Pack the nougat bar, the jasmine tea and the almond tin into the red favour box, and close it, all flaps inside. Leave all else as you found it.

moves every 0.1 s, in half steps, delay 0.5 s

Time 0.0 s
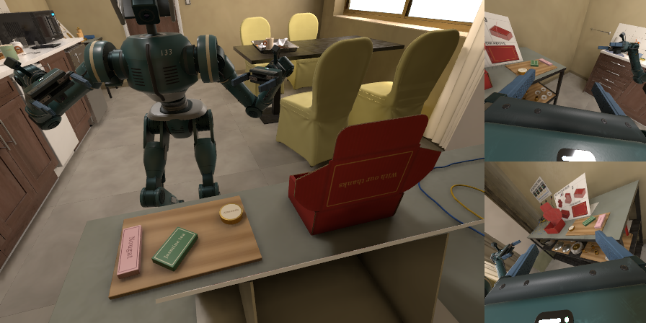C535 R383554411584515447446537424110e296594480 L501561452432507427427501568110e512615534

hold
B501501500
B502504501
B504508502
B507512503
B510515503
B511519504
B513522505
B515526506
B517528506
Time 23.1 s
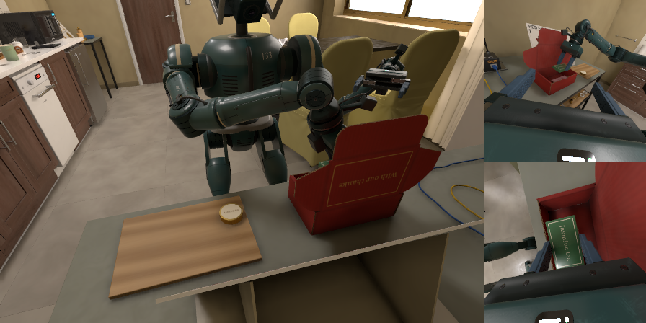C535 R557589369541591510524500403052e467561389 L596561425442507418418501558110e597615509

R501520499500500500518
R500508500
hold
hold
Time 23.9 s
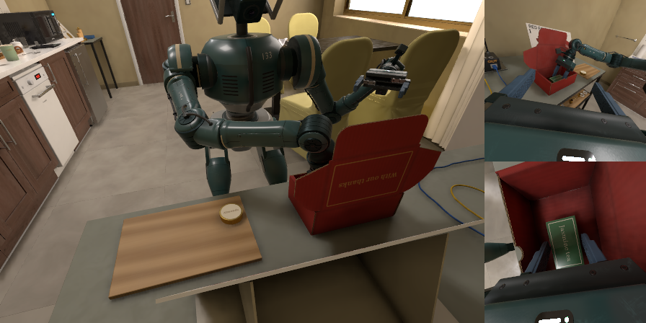C535 R558610365540591511524501403065e468570391 L596561425442507418418501558110e597615509

R499436504
R493418507
R468422503500506500500
R438444497500512500511
R415472490500518500500
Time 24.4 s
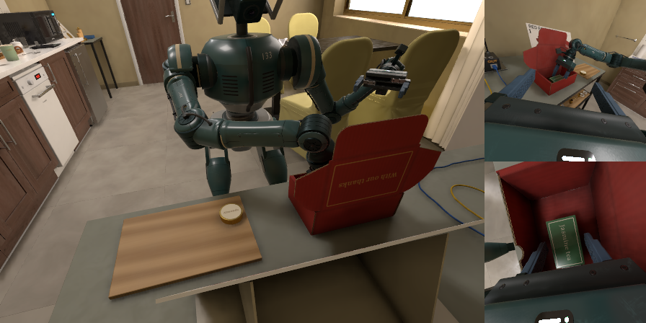C535 R558609365540591511524501403070e468569390 L596561425442507418418501558110e597615509

R406494485500520503500e409520490
R402506484500522503500
R400508482501522501500
R399506484501520501500
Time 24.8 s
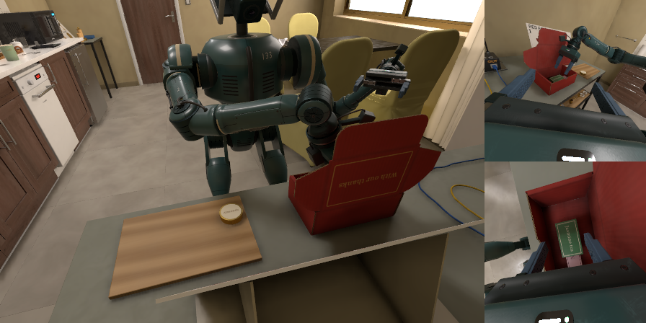C535 R555593366540591509522500403070e465562388 L597561425442506418418501558110e597615509

R399506484501520501500
R400506482501522501500
R402506484501522501500
R400504485500520503500
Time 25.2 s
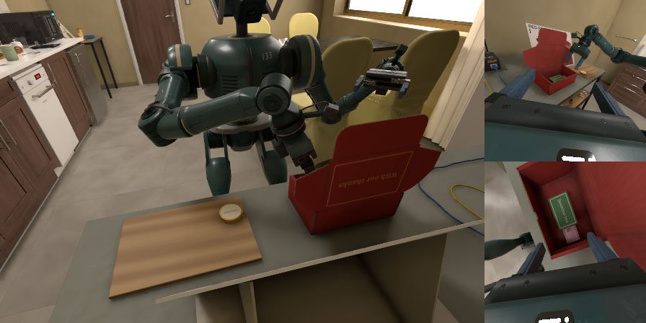C535 R535590363541591503508500400081e446565386 L597561425442506419418501558110e597615509

R403504485500520503500
R417504487500518500500
R437504489500514500500
R466502493
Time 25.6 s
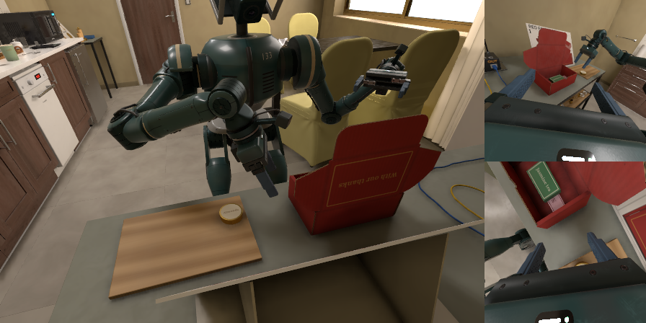C535 R513591360541591497491500400081e426567389 L596561425442506419418501558110e597615509

hold
R500500500
hold
R500504500
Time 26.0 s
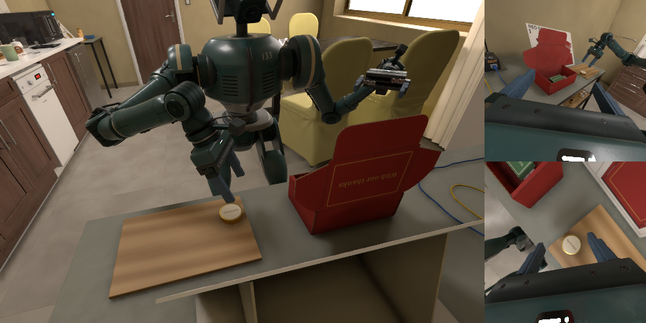C535 R493592357539592490476500403081e409568395 L596561425442506419418501558110e597615509

R504520501
R508540500
R511558499
R511566499
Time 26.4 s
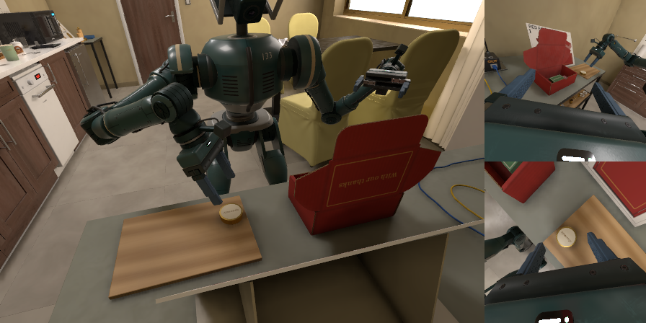C535 R488592356539592489473500404081e406568397 L596561425442507418418501558110e597615509

R506562500
R501548499
R500532500
R499518501
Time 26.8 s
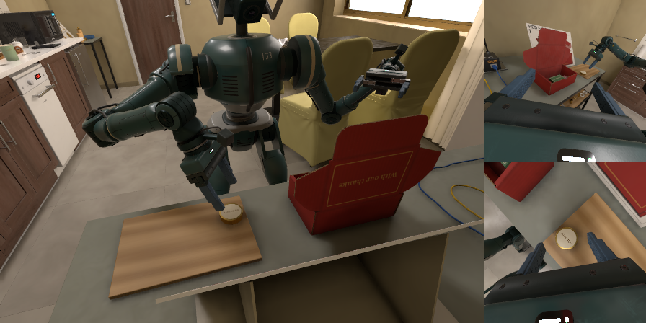C535 R489597356538592489473500404081e406570397 L596561425442507418418501558110e597615509

R500508500
R500502500
hold
R500500500500500500464
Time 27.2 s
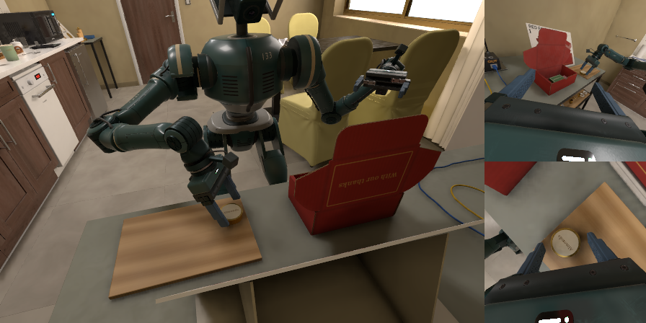C535 R491610356539592490474500404081e406575399 L596561425442507418418501558110e597615509

hold
R500500500
hold
hold
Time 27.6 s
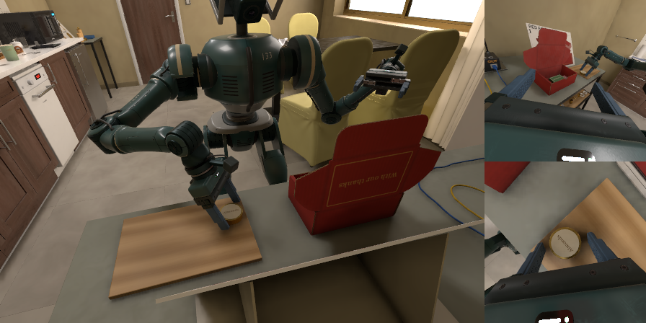C535 R491612356539592490474500404081e406576399 L596561425442507418418501558110e597615509

hold
hold
hold
R500484500 L497498492500508500460
